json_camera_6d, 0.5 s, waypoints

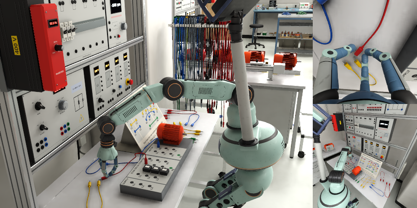R -231 334 1521, -1 95 33, 70 24 -67, 19, tips 0 -34 147, 7 4 147, -9 5 147. Base. Camera 881, -3 -93 -36
{"arm": {"position": [-0.231, 0.334, 1.521], "rotation": [0.717, -0.218, 0.662, 0.697, 0.243, -0.675], "gripper": 0.019, "thumb": [0.000, -0.034, 0.147], "index": [0.007, 0.004, 0.147], "middle": [-0.009, 0.005, 0.147]}, "base": [0.000, 0.000, 0.000]}

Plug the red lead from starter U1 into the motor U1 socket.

{"arm": {"position": [-0.231, 0.353, 1.528], "rotation": [0.718, -0.218, 0.661, 0.696, 0.243, -0.675], "gripper": 0.018, "thumb": [0.000, -0.031, 0.147], "index": [0.006, 0.004, 0.148], "middle": [-0.007, 0.003, 0.147]}, "base": [0.000, 0.000, 0.000]}
